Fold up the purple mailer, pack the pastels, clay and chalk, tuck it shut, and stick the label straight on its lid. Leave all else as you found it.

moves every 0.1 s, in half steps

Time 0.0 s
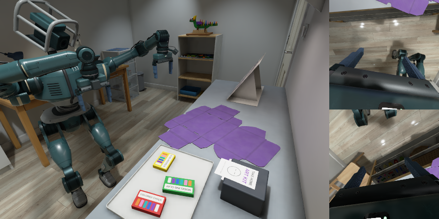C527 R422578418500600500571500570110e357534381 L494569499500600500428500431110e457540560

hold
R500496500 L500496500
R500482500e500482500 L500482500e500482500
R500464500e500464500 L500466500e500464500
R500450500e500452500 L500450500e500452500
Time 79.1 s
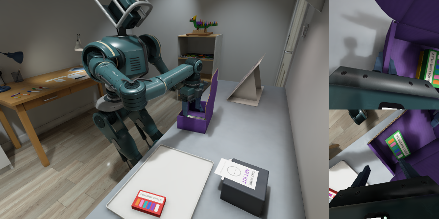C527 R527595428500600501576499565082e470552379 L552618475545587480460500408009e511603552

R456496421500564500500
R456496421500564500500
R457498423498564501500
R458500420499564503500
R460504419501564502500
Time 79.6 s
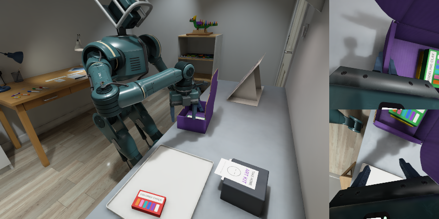C527 R516594408500600500599500513082e452551369 L552618475545587480460500408009e511603552

R461506417500564500500
R463510416500564500500
R465512415498564501500
R465512415498564501500
R464512418500564500500
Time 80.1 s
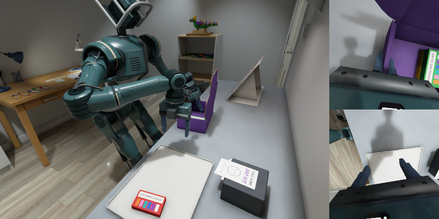C527 R506597386500600500590500456082e434550364 L552618475545587480460500408009e511603552

R464512418500564500500
R465512415500564500500
R465512415500562500500
R463512416500562500500
R464512418498564501500
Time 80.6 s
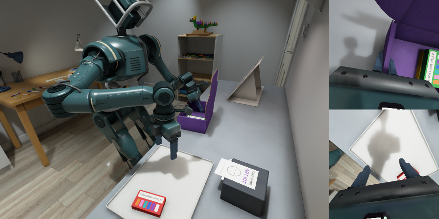C527 R497600364500600501551501414082e421547363 L552618475545587480460500408009e511603552

R465510417498564501500
R465512417500564500500
R463512416500564500500
R463512416500564500500
R463512416498564501500
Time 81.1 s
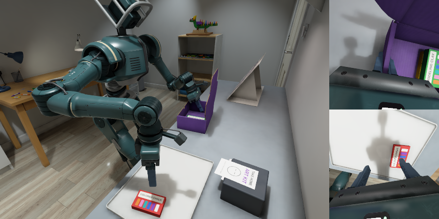C527 R488603342500600501495501400082e415546363 L552618475545587480460500408009e511603552

R465510421498560501500
R478506451498538501500
hold
R502500499
hold
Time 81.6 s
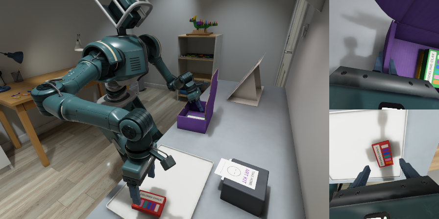C527 R483605331500600500467500406082e415546364 L552618475545587480460500408009e511603552

R502506499
R505530496500500500500
R508558492500502500500
R506562493
R503550497
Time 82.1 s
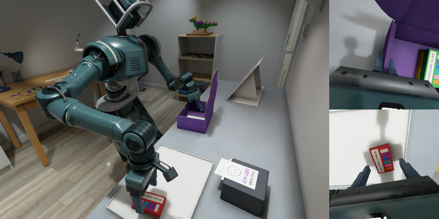C527 R484614330500600500466500406082e417549364 L552618475545587480460500408009e511603552

R500540500
R500536500
R500522500
R502508499
hold
